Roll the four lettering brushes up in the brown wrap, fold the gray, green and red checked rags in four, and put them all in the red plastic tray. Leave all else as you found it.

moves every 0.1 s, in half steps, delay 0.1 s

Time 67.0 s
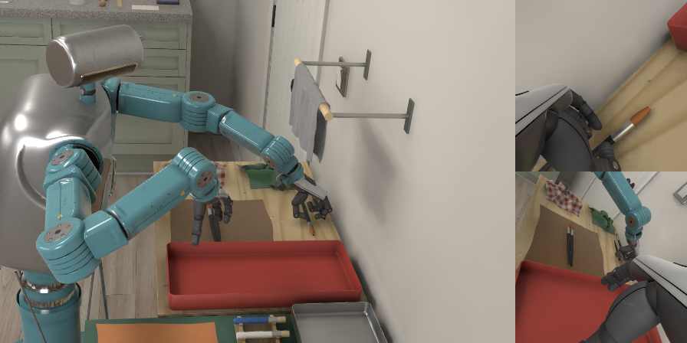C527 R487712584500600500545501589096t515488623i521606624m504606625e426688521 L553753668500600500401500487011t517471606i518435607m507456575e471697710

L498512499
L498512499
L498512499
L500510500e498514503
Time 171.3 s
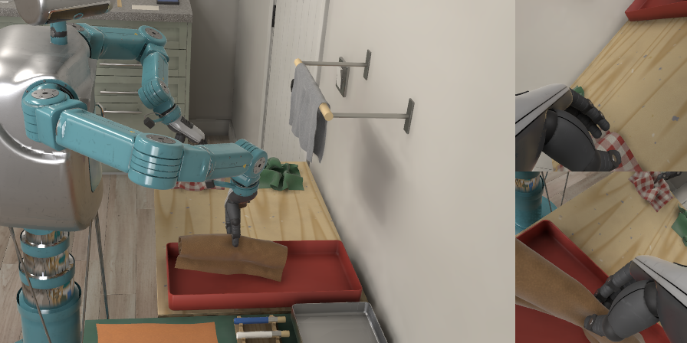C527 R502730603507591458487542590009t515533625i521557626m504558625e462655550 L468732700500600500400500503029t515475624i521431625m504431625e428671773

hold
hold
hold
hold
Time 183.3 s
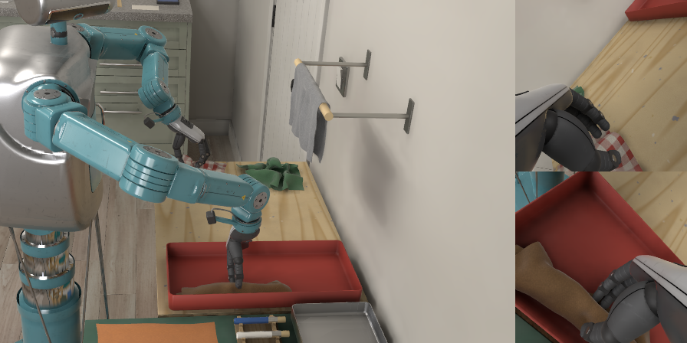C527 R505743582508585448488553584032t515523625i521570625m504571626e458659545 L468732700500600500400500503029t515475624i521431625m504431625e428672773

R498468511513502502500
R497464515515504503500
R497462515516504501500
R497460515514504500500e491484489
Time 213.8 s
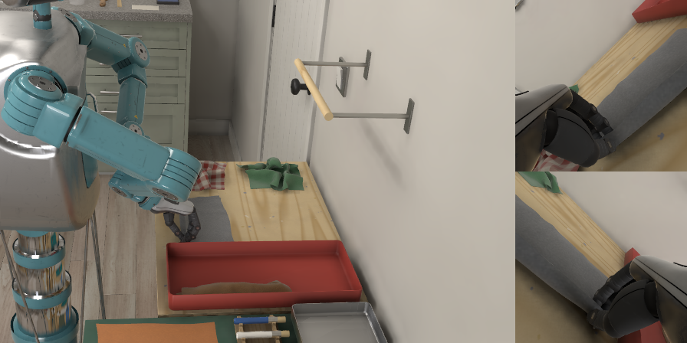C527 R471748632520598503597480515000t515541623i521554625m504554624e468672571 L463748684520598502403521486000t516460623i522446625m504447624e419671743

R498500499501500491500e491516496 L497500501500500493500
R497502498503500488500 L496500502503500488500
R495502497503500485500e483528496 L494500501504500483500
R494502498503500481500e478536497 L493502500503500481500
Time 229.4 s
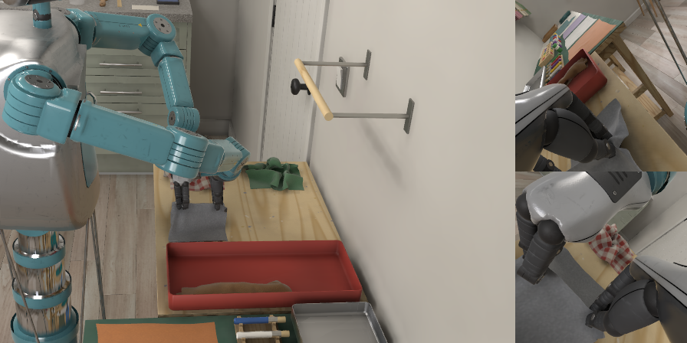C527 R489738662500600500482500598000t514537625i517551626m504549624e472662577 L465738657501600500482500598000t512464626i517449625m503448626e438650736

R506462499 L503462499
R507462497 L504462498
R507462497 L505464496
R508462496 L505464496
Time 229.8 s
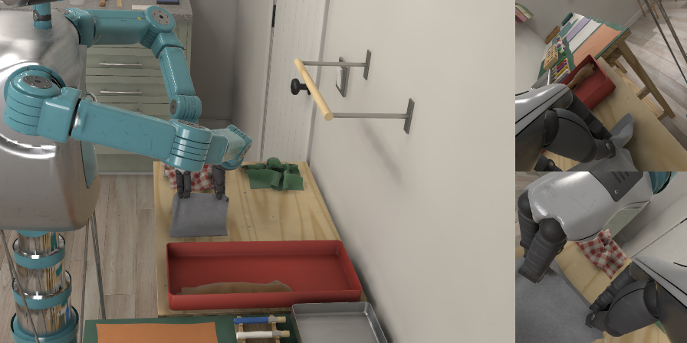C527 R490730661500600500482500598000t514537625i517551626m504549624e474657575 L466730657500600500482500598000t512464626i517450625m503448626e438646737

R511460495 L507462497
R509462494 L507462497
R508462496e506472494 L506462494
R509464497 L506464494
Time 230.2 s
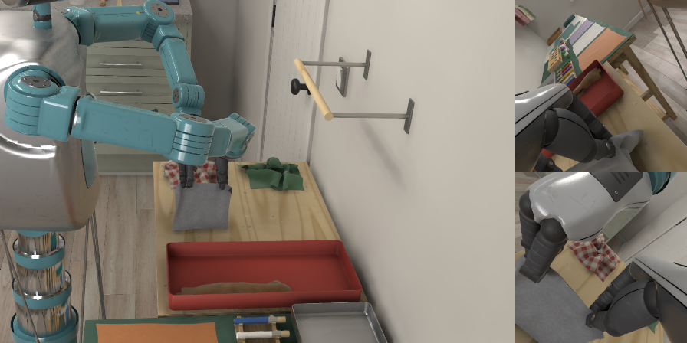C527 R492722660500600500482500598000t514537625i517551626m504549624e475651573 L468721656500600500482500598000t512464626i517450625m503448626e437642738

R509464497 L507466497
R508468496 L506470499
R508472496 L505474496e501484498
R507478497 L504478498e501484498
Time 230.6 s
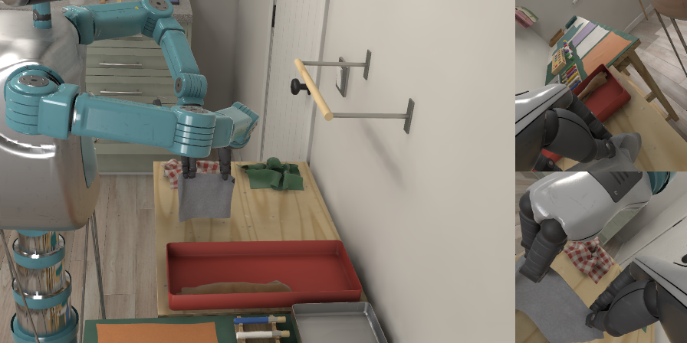C527 R493715659500600500482500598000t514537625i517551626m504549624e476647572 L469714656500600500482500598000t512464626i517450625m503448626e437638738

R506480499 L503482499e500488500
R504486498 L501486498e500494500
R504490498 L501490498e500496500
R503494499 L501494498e500498500
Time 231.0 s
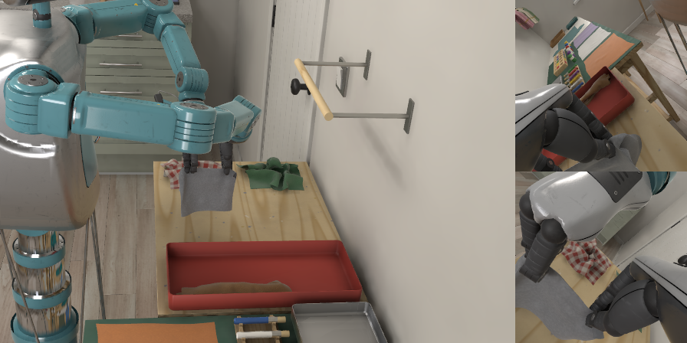C527 R494711659500600500482500598000t514537625i517551626m504549624e476645571 L470711655500600500482500598000t512464626i517450625m503448626e437636738

Le501500498
hold
hold
hold
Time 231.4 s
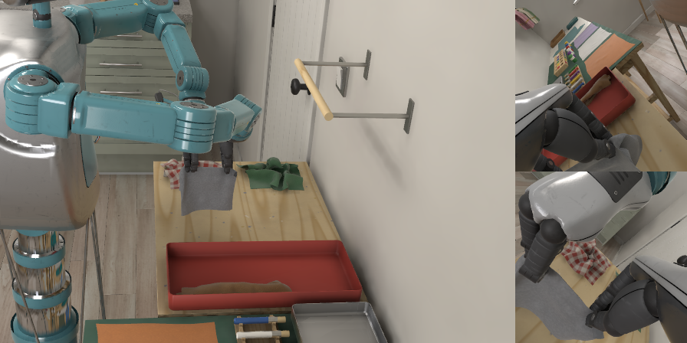C527 R494711659500600500482500598000t514537625i517551626m504549624e476645571 L470711655500600500482500598000t512464626i517450625m503448626e437636738

hold
B500497500
B500487500
B500476500
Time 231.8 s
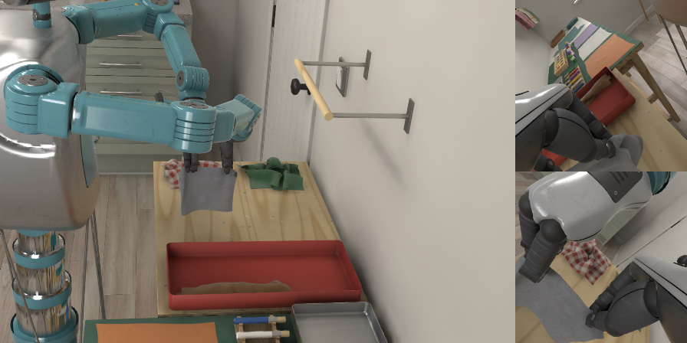C527 R494711657500600500482500598000t514537625i517551626m504549624e477645569 L470711654500600500482500598000t512464626i517450625m503448626e438636736

B499474500
B499484500
hold
hold
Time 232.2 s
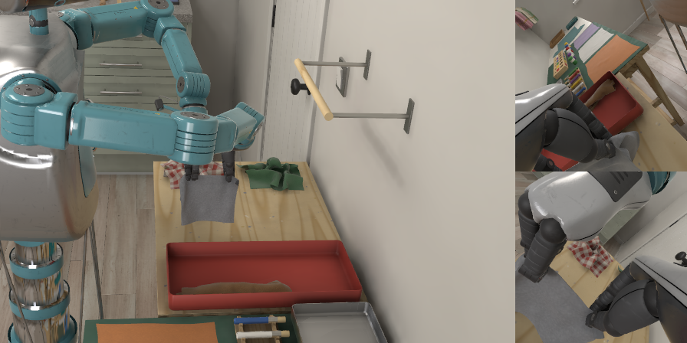C527 R495711648500600501482499598000t514537625i517551626m504549624e477645561 L471711645500600500482500598000t512464626i517450625m503448626e439636728

hold
hold
hold
hold
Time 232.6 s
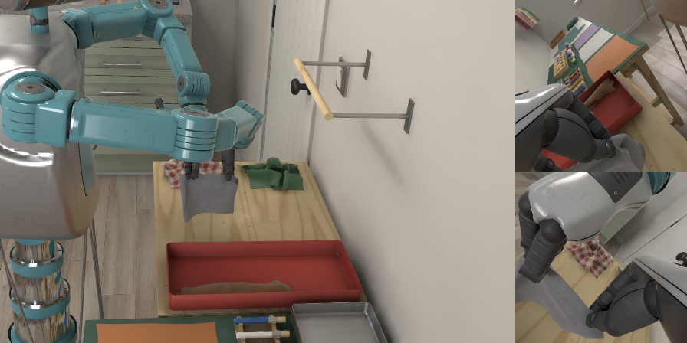C527 R495711649500600500482500598000t514537625i517551626m504549624e477645562 L471711646500600500482500598000t512464626i517450625m503448626e438636729

hold
hold
hold
hold
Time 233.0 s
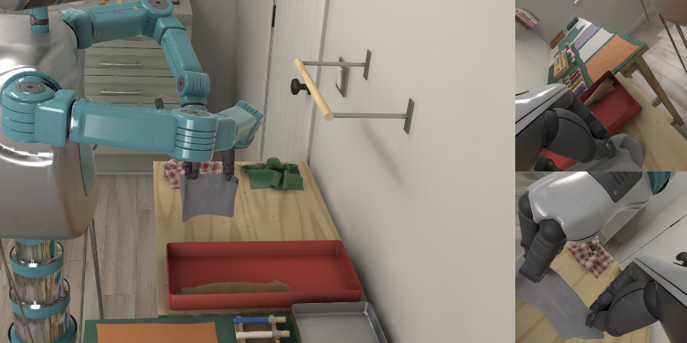C527 R495711649500600500482500598000t514537625i517551626m504549624e477645562 L471711646500600500482500598000t512464626i517450625m503448626e438636729

hold
R500498500 L500498500
Re501502498 Le499502502
Re504504498 Le499506504
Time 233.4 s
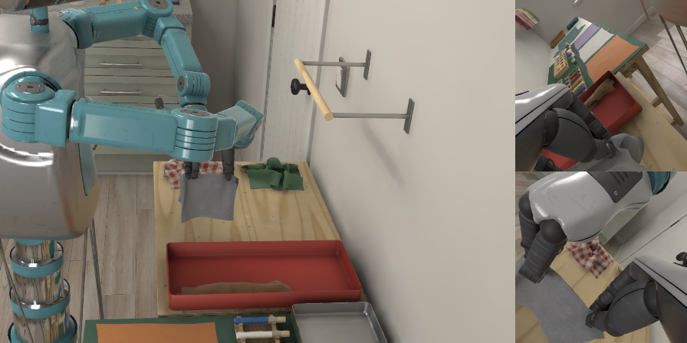C527 R495711650500600500482500598000t514537625i517551626m504549624e477645562 L471711646500600500482500598000t512464626i517450625m503448626e438636729

Re505506496 Le499510504
Re508508496 Le499510504
Re508508496 Le501512506
R500498500e509510494 Le500516507
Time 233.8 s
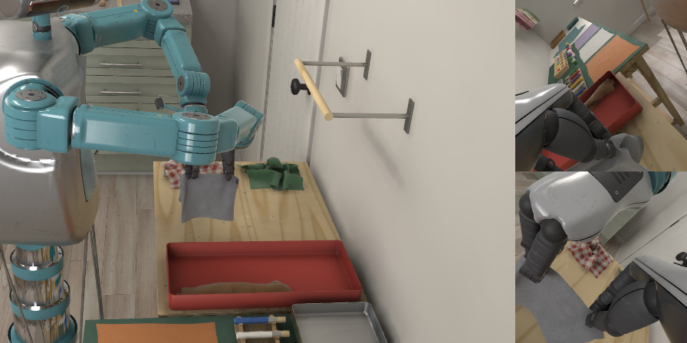C527 R495711649500600500482500598000t514537625i517551626m504549624e479647561 L471711646500600500482500598000t512464626i517450625m503448626e439639730

Re509512494 Le500516507
Re509514494 Le500518507
Re509514494 L500498500e500520507
Re509516494 Le500520507
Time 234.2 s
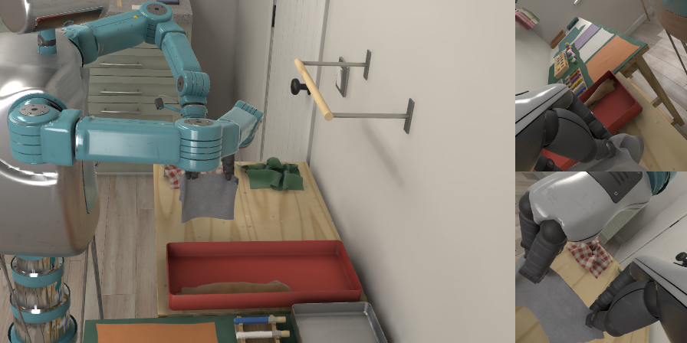C527 R495711650500600500482500598000t514537625i517551626m504549624e481650559 L471711646500600500482500598000t512464626i517450625m503448626e438643732

Re509516494 Le500520507
Re509516494 Le501520506
Re511516495 Le501522506
Re511518495 Le503524507
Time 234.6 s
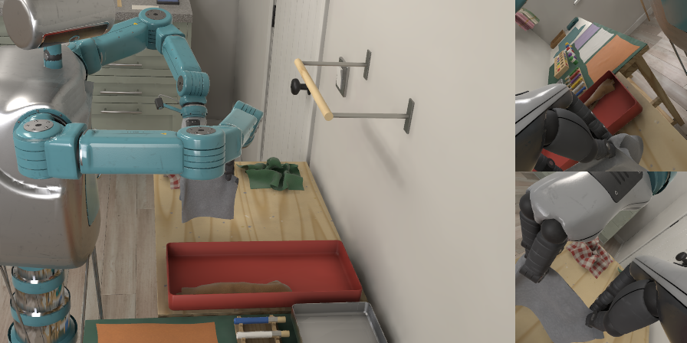C527 R495711650500600500482500598000t514537625i517551626m504549624e483653558 L471711646500600500482500598000t512464626i517450625m503448626e439647733

Re511520495 Le503526507
Re511518495 Le503524507
Re509518497 Le504524505
Re509518497 Le504524505
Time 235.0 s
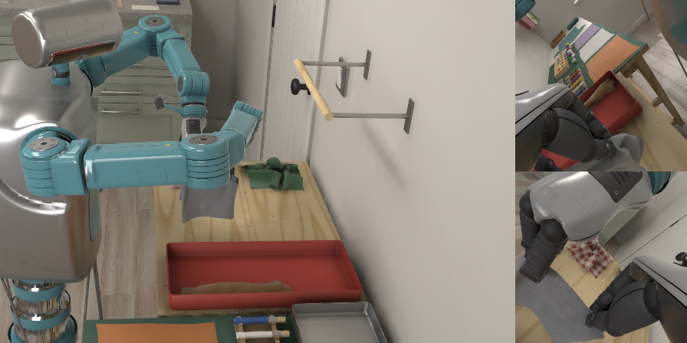C527 R495711649500600500482500598000t514537625i517551626m504549624e485658557 L471711646500600500482500598000t512464626i517450625m503448626e439653735

Re509518497 Le504524505
R500502500e509520497 Le505526503
Re508518498 Le505522503
Re508516498 L500502500e505520503
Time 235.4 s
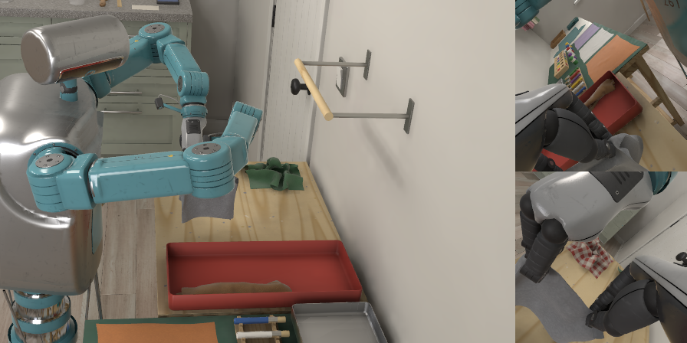C527 R495711650500600500482500598000t514537625i517551626m504549624e487662556 L471711646500600500482500598000t512464626i517450625m503448626e440658735

Re507514500 Le503516502
Re506510499 Le503512502
R500500500
L498502499
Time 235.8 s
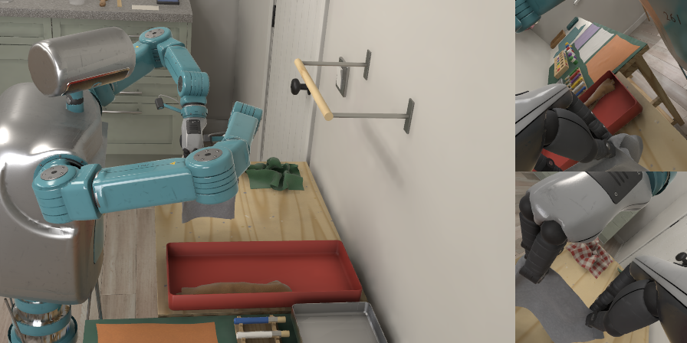C527 R495711650500600500482500598000t514537625i517551626m504549624e488664556 L471711646500600500482500598000t512464626i517450625m503448626e441661736

hold
hold
hold
hold
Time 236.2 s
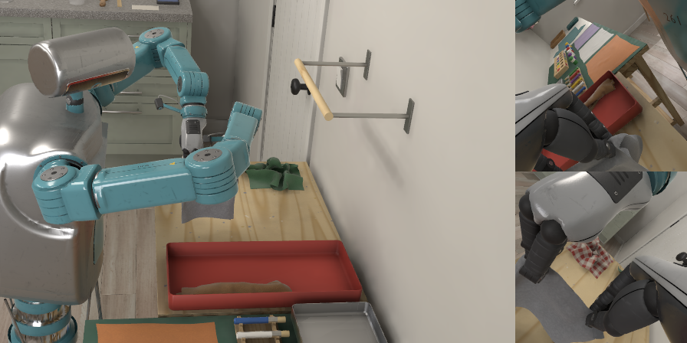C527 R495711650500600500482500598000t514537625i517551626m504549624e488663556 L471711646500600500482500598000t512464626i517450625m503448626e441660736

hold
R507502500 L506502502
R513502502499500497500 L513502502501500498500
R521502502501500496500 L521502502501500496500
R526502501501502496500 L525502502501502496500
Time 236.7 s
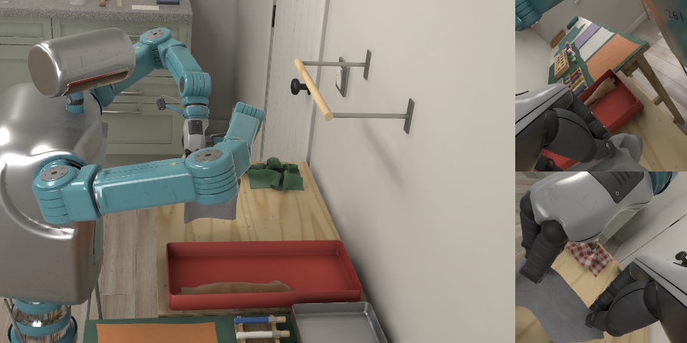C527 R498711650502600500482500598000t514537625i517551626m504549624e488664557 L474711646502600500482500598000t512464626i517450625m503448626e442661735

R532502502501502496500 L532502502502502494500
R538502504502500494500 L537502503500502493500
R544502503501500491500 L543502505500500493500
R550502505501502491500 L550502505501500491500
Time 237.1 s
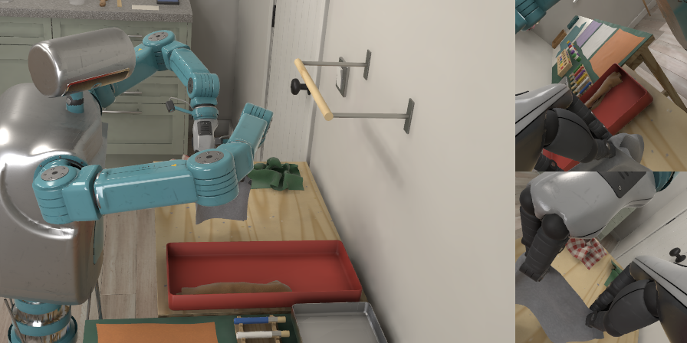C527 R506712650506600501483500599000t514537625i517551626m504549624e489666558 L482712647506600501483501599000t512464626i517450625m503448626e444662734

R554504505502502489500 L553502504502502489500
R555504504502502489500 L555504504502502489500
R557504505502502489500 L557504505502502489500
R557504505501502488500e500504522 L557504505502502489500e517502485
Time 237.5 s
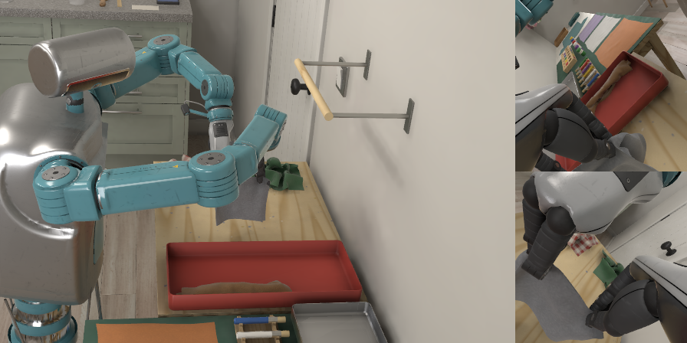C527 R518712651513599502485500599000t514537625i517551626m504549625e489668562 L494712648513599502485500599000t512464626i517450625m503448626e448664731

R555506504501500488500e500504524 L557506505502500489500e517500485
R555506504502500489500e499508523 L555506504502500489500e519504486
R557508502502502489500 L555508504501500488500e518510483
R555510501502502489500 L555510501501502488500e519510482
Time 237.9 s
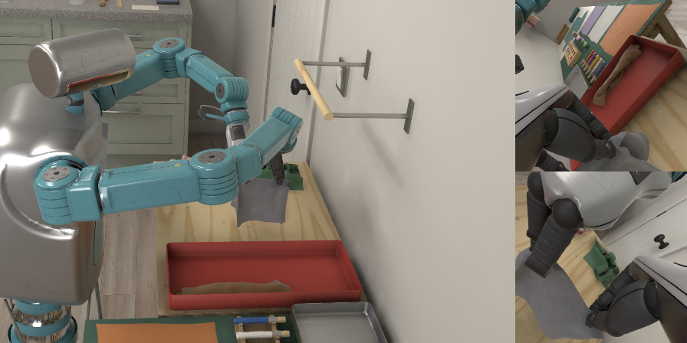C527 R531714652521598503485500599000t514537625i517551626m504549625e489670567 L507714649521598503485500599000t512464626i517450625m503448626e452665727

R554514498501500488500 L554514498501500488500e522510478
R554516498502500487500 L555516496502500489500e519508479
R552516499502500487500 L553516497503500488500
R550516497502500489500 L548516496502500487500
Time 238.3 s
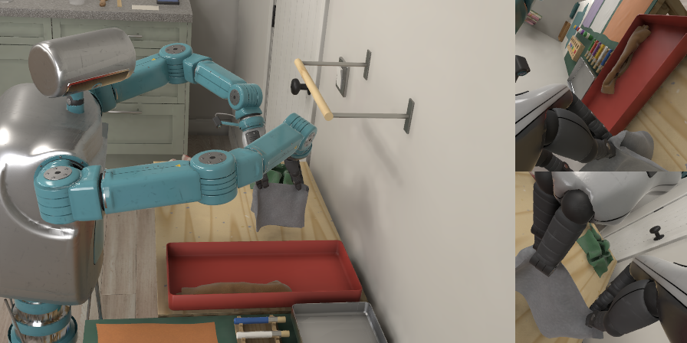C527 R542716652529596504485500599000t514537625i517551626m504549625e489673573 L519717648528596504486500599000t512464626i517450625m503448626e456668723

R545516497501500491500 L544514496501500488500
R540512498501500491500 L540512498501500491500
R533510498501500491500 L533508498500500493500
R527508499500500493500 L527508499500500493500
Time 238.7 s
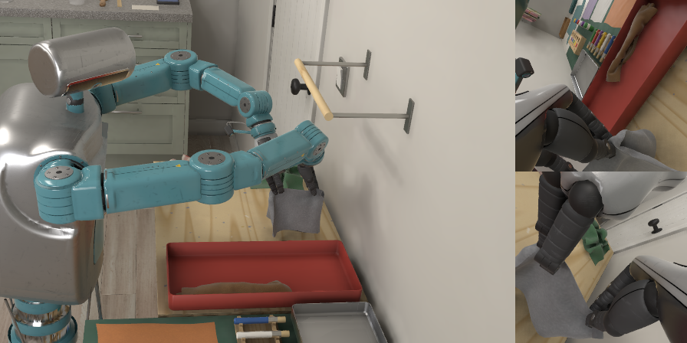C527 R551719651534594505485500599000t514537625i517551626m504549625e487677580 L528719648534594505486500599000t512464626i517450625m503448626e459671719

R522506500501502496500 L521506497
R516506501501502496500 L516504498501500496500
hold
R503502499
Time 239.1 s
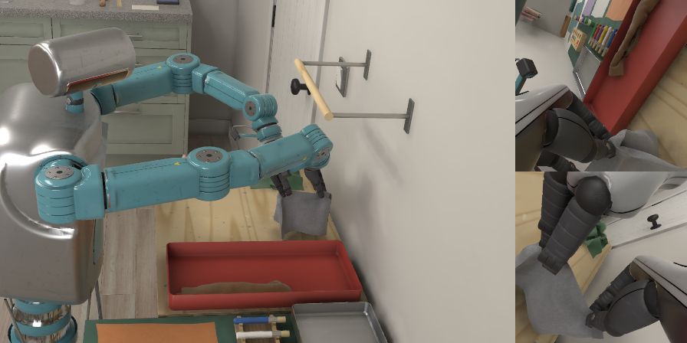C527 R555720651537593505486500599000t514537625i517551626m504549625e486678585 L531720647537593505486500599000t512464626i517450625m503448626e461672718

hold
L500500500
hold
hold
hold
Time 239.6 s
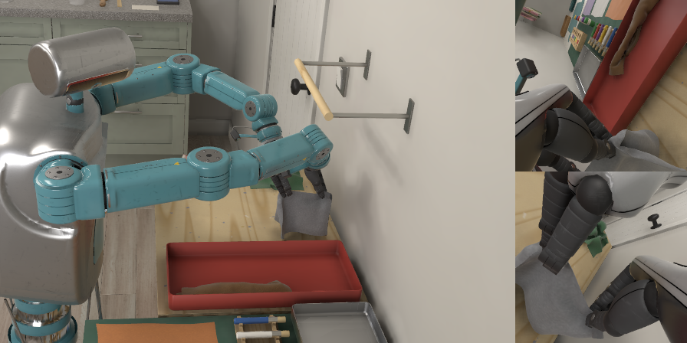C527 R555721651537593505486500599000t514537625i517551626m504549625e486678585 L531720647537593505486500599000t512464626i517450625m503448626e461672718

R502500497 L499500497
R503500492 L500500493
R502500487 L501502488
R502502487 L501502484
R504502483 L502502482
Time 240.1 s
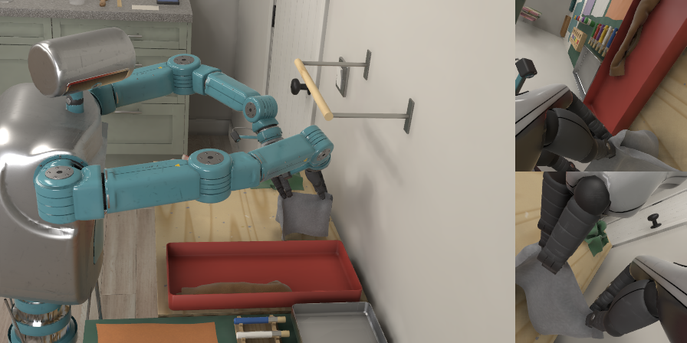C527 R555721649537593505486500599000t514537625i517551626m504549625e487678581 L531721645537593505486500599000t512464626i517450625m503448626e462672716

R503502481 L503502481
R504504476 L503502478
R504504476 L504502476500498500500e511490481
R505502475 L505502472
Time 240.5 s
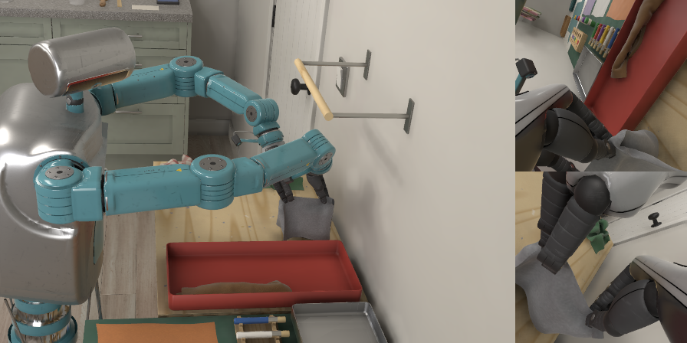C527 R556721644537593505486500599000t514537625i517551626m504549625e489679575 L532721640537593505486500599000t512464626i517450625m503448626e463671713

R506502470 L504500469
R506502466 L505502467
R506504463 L506504466
R507506461e503498466 L507504461
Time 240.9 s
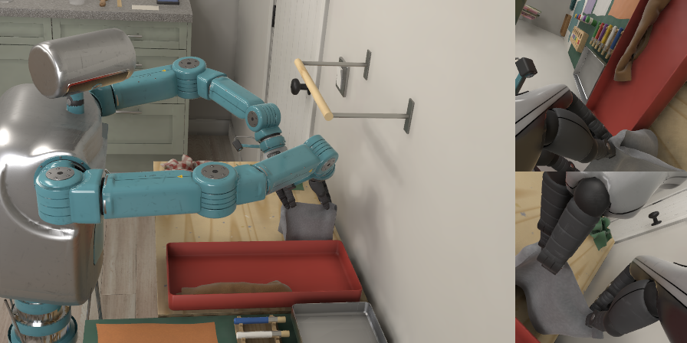C527 R557722637537593505486500599000t514537625i517551626m504549625e490679568 L534722633537593505485500599000t512464626i517450625m503448626e466671707

R508506460e502498465 L507504461
R507504461500498500500e501500469 L505504460
R507506461 L505504460
R507506461 L507506461
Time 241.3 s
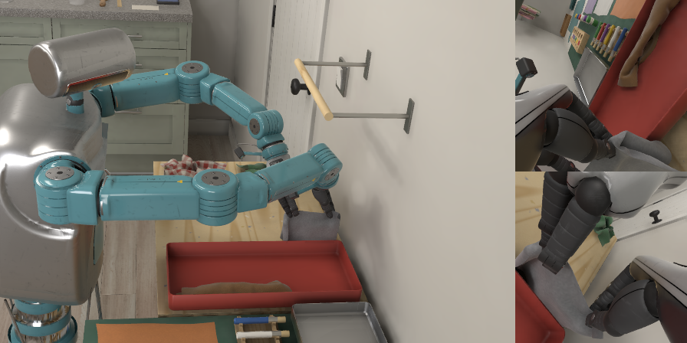C527 R559723628537593506485500599000t514537625i517551626m504549625e490679561 L535723625537593505485500599000t512464626i517450625m503448626e469672699

R507508461 L506508463
R506510463 L506510463
R506514466 L505514465
R506520466 L505518467
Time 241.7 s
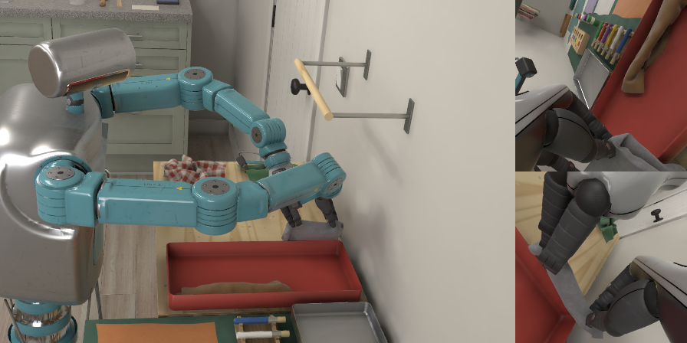C527 R560725620537593505485500599000t514537625i517551626m504549625e490681555 L536725617537593505485500599000t512464626i517450625m503448626e471673692

R505522467 L505522467
R507524468 L504524469e506504466
R506526470 L504524469e505506467
R505526472 L505524472
